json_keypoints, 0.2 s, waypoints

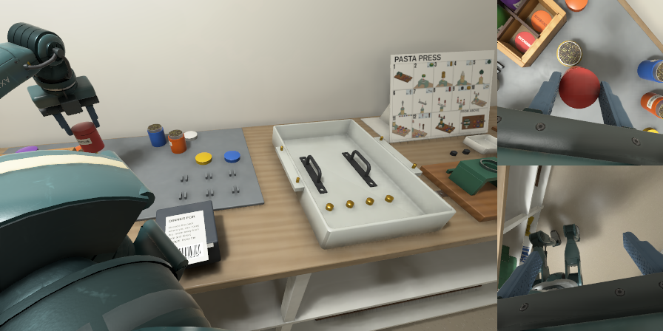R 391 -279 400, 0 0 -100, 0 -100 0, 110. L 156 727 169, 5 33 -94, 100 -9 2, 51. Base. Head 45 39. Camera 90 60 454, 55 55 -63, 70 -71 0
{"right": {"points": [391.2, -279.3, 519.9, 391.2, -214.2, 399.9, 391.1, -344.2, 399.8]}, "left": {"points": [150.7, 687.4, 282.4, 191.4, 723.8, 169.8, 120.8, 730.4, 168.8]}, "base": [0.0, 0.0, 0.000], "head": [0.779, 0.680]}

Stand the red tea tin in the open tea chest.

{"right": {"points": [391.3, -279.3, 520.5, 391.4, -214.3, 400.5, 391.3, -344.3, 400.5]}, "left": {"points": [102.1, 712.4, 282.6, 136.5, 750.0, 169.9, 76.6, 754.5, 169.1]}, "base": [-0.3, 0.2, 0.000]}
